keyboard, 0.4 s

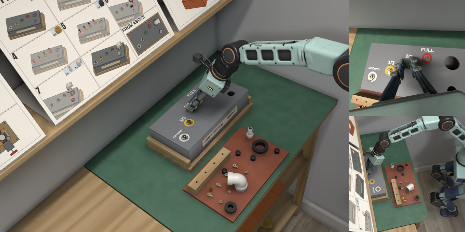R -28 951 980, -49 85 19, 34 -1 94, 17. Base. Camera 1871, -7 71 70, 100 10 0

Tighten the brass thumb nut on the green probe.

> r1 q16 x17
